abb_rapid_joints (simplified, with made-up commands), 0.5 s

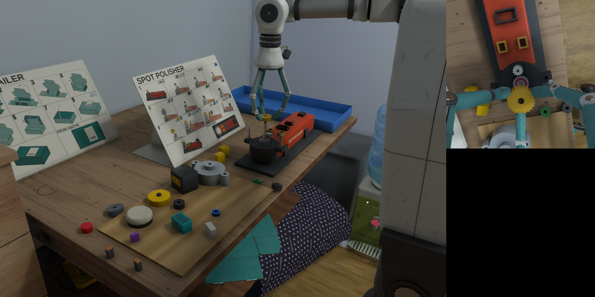R joints 95 75 -96 92 -90 86 57, 495 -434 912, 0 0 -100, -77 64 0, 32, tips 0 -22 199, 19 12 199, -20 11 199. Torso joints 340. Base. Camera -3 468 1297, 53 -73 -44, -81 -59 0
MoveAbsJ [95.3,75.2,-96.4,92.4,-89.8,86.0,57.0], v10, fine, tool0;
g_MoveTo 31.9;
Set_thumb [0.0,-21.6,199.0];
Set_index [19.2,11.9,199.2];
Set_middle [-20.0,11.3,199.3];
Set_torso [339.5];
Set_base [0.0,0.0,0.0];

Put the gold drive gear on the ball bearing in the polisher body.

MoveAbsJ [92.2,74.8,-97.2,91.8,-90.7,82.2,56.9], v40, fine, tool0;
g_MoveTo 17.0;
Set_thumb [0.0,-13.5,197.0];
Set_index [8.1,4.6,195.8];
Set_middle [-8.0,4.5,195.6];
Set_base [0.0,-0.1,0.0];
